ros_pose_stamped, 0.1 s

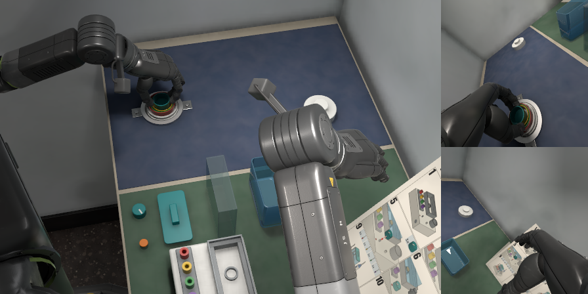R 469 -181 269, 0 0 -100, 100 0 0, 96, tips 15 -12 123, 21 106 124, 4 106 125, -13 107 122, -28 104 102. L 393 257 39, 1 0 -100, -98 18 -1, 30, tips 15 -23 124, 24 -68 125, 7 -68 125, -10 -41 59, -21 -40 53. Base. Camera 92 -471 995, 30 48 -82, 86 -51 2
right_pose: {position: {x: 0.4694, y: -0.1813, z: 0.2686}, orientation: {x: -0.707, y: -0.707, z: 0.000, w: 0.001}}
right_gripper: {position: 0.0960}
right_thumb: {thumb_x: 0.0149, thumb_y: -0.0120, thumb_z: 0.1231}
right_index: {index_x: 0.0211, index_y: 0.1056, index_z: 0.1242}
right_middle: {middle_x: 0.0039, middle_y: 0.1063, middle_z: 0.1253}
right_ring: {ring_x: -0.0125, ring_y: 0.1067, ring_z: 0.1216}
right_little: {little_x: -0.0282, little_y: 0.1043, little_z: 0.1022}
left_pose: {position: {x: 0.3931, y: 0.2573, z: 0.0394}, orientation: {x: -0.639, y: 0.769, z: -0.001, w: 0.003}}
left_gripper: {position: 0.0297}
left_thumb: {thumb_x: 0.0152, thumb_y: -0.0232, thumb_z: 0.1243}
left_index: {index_x: 0.0240, index_y: -0.0677, index_z: 0.1252}
left_middle: {middle_x: 0.0066, middle_y: -0.0680, middle_z: 0.1254}
left_ring: {ring_x: -0.0097, ring_y: -0.0409, ring_z: 0.0592}
left_little: {little_x: -0.0213, little_y: -0.0403, little_z: 0.0533}
base: {forward: 0.0000, left: 0.0000, turn_left: 0.000}

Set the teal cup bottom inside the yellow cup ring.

right_pose: {position: {x: 0.4696, y: -0.1812, z: 0.2686}, orientation: {x: -0.707, y: -0.707, z: 0.000, w: 0.001}}
left_pose: {position: {x: 0.3926, y: 0.2581, z: 0.0387}, orientation: {x: -0.642, y: 0.766, z: 0.003, w: 0.002}}
left_gripper: {position: 0.0153}
left_thumb: {thumb_x: 0.0152, thumb_y: -0.0242, thumb_z: 0.1243}
left_index: {index_x: 0.0240, index_y: -0.0662, index_z: 0.1252}
left_middle: {middle_x: 0.0066, middle_y: -0.0665, middle_z: 0.1254}
left_ring: {ring_x: -0.0098, ring_y: -0.0411, ring_z: 0.0591}
left_little: {little_x: -0.0211, little_y: -0.0403, little_z: 0.0531}
base: {forward: 0.0001, left: 0.0000, turn_left: 0.000}
